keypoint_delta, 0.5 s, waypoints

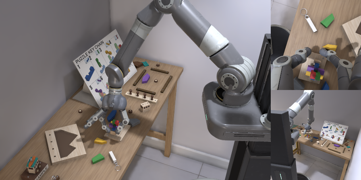R -107 1079 1126, -8 92 -38, -99 -2 16, 21, tips 0 -25 175, 30 120 161, 0 20 177, -30 124 158. Base. Camera 1164, 0 60 80, 100 0 0

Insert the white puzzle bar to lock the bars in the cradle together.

R497503352519518626512520591t500500501i500504497m500503501r500500500 B500500500
